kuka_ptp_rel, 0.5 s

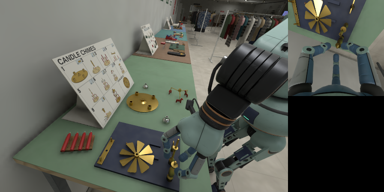R joints -38 59 38 -15 66 -109, 603 419 108, 26 0 -97, -84 50 -23, 32, tips 0 -24 147, 20 12 146, -21 12 147. Torso joints 281. Base. Camera 713 614 423, -5 -84 -55, -100 1 8

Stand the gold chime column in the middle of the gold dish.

PTP_REL {A1 0.34, A2 1.64, A3 3.13, A4 -0.54, A5 -4.70, A6 1.06}
GRIP(31.6)
